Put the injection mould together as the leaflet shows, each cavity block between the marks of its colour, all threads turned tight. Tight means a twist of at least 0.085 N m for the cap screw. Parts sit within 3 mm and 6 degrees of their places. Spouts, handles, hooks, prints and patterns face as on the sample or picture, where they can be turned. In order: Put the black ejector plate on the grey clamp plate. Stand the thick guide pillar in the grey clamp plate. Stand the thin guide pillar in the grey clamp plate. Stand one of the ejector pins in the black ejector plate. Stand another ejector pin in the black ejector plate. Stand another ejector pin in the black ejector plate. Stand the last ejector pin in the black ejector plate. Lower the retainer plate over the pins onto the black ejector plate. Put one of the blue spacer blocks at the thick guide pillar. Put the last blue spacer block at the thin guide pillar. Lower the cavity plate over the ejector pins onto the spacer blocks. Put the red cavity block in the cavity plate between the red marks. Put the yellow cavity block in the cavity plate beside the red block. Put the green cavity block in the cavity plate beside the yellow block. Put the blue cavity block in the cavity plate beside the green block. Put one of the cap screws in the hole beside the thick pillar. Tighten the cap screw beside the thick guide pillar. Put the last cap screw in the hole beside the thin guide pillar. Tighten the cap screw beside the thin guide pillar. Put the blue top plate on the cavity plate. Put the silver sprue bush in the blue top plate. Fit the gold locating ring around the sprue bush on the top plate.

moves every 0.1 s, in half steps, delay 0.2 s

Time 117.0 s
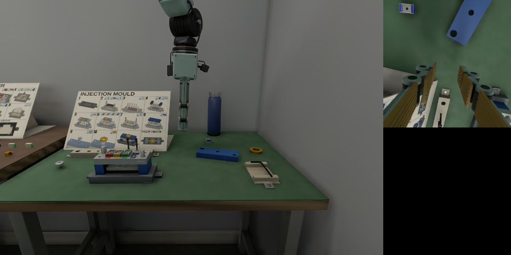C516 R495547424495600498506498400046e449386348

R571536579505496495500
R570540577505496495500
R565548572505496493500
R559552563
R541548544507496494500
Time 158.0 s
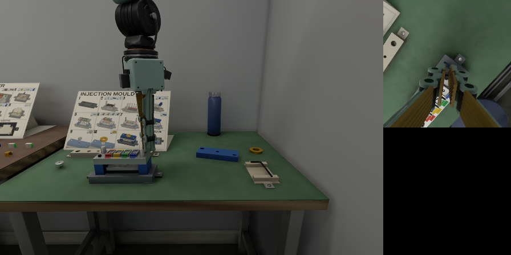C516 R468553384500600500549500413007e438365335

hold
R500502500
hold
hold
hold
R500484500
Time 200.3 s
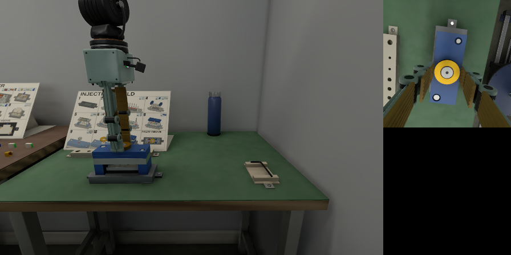C516 R449548379500600500498500400056e426357333

hold
hold
R500484500
R500466500
R500442500
R500430500
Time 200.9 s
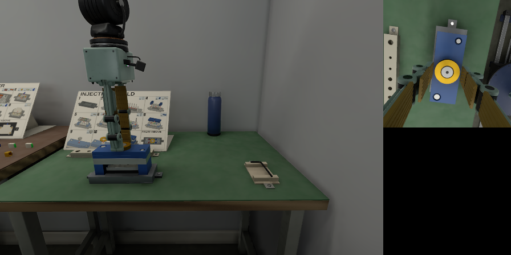C516 R449544380500600500498500400056e425355331

R500420500
R500422500
R500438500
R500458500
R500480502
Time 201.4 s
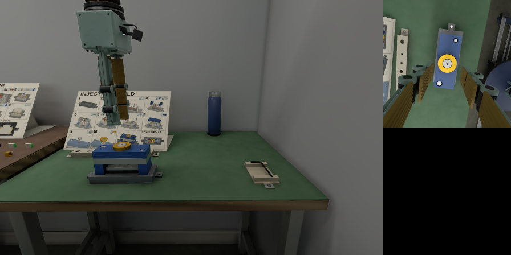C516 R449526380501600500498500400056e420345321

hold
R500502500
hold
hold
hold
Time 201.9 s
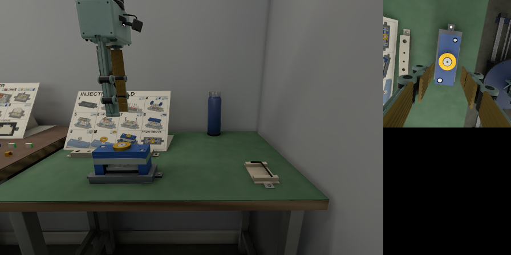C516 R449523380500600500498500400056e418342318

hold
hold
hold
hold
hold
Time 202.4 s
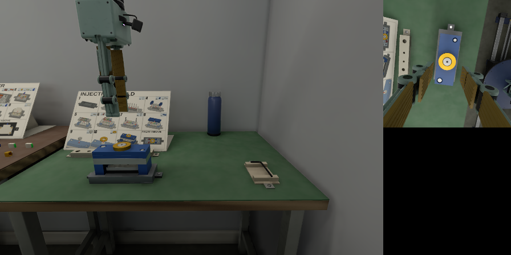C516 R449523380500600500498500400056e418343318

hold
hold
hold
hold
hold
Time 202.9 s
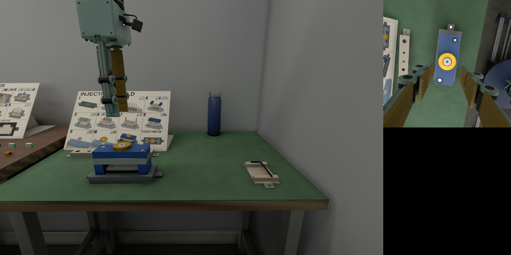C516 R449523380500600500498500400056e418343318

done
